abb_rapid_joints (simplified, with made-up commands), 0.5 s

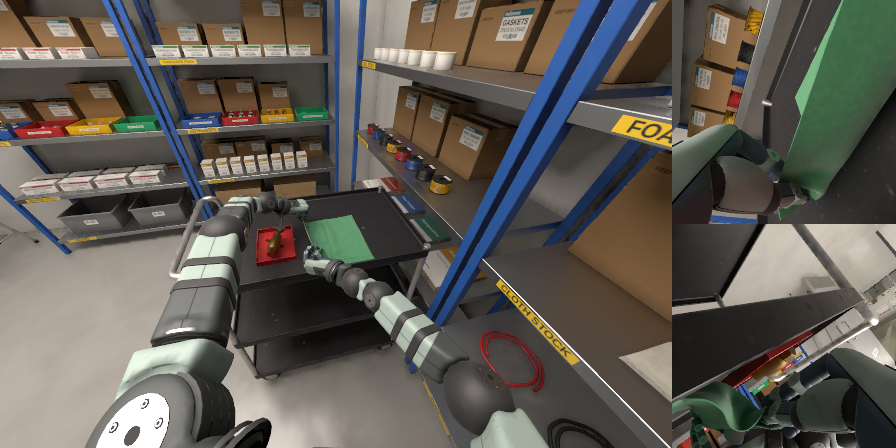R joints 68 -20 94 49 10 -4 146, 513 364 913, 75 65 -9, -65 71 -26, 0, tips 13 36 106, 20 42 105, 3 39 106, -11 38 102. L joints 100 41 -11 32 -47 -15 -43, 657 522 891, 38 17 -91, -82 51 -25, 0, tips 13 -32 106, 17 -39 105, 7 -41 107, -11 -38 102. Torso joints 685. Head 32 39. Camera 128 49 1429, 66 41 -63, 52 -85 0
T_ROB_R: MoveAbsJ [67.8,-20.4,93.6,48.8,10.3,-4.0,145.7], v10, fine, tool0;
T_ROB_R: g_MoveTo 0.0;
T_ROB_R: Set_thumb [12.9,35.7,105.6];
T_ROB_R: Set_index [19.5,41.8,105.5];
T_ROB_R: Set_middle [3.3,38.8,105.7];
T_ROB_R: Set_ring [-10.6,37.9,102.3];
T_ROB_L: MoveAbsJ [99.9,41.0,-11.4,32.5,-47.2,-15.3,-42.6], v10, fine, tool0;
T_ROB_L: g_MoveTo 0.0;
T_ROB_L: Set_thumb [12.6,-32.2,105.8];
T_ROB_L: Set_index [17.3,-39.4,104.5];
T_ROB_L: Set_middle [6.9,-40.7,106.9];
T_ROB_L: Set_ring [-10.7,-37.9,102.2];
Set_torso [685.2];
Set_head [31.6,39.0];

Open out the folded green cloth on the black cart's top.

T_ROB_R: MoveAbsJ [67.9,-21.8,89.0,46.4,6.4,-6.2,148.0], v40, fine, tool0;
T_ROB_R: Set_thumb [15.5,60.7,95.0];
T_ROB_R: Set_index [15.5,26.8,98.7];
T_ROB_R: Set_middle [4.1,32.4,102.1];
T_ROB_R: Set_ring [-10.5,38.6,102.3];
T_ROB_L: MoveAbsJ [91.7,43.4,-3.1,22.0,-47.6,-23.4,-43.5], v100, fine, tool0;
T_ROB_L: g_MoveTo 0.2;
T_ROB_L: Set_thumb [14.6,-58.3,95.3];
T_ROB_L: Set_index [16.1,-27.2,98.5];
T_ROB_L: Set_middle [4.6,-31.8,102.0];
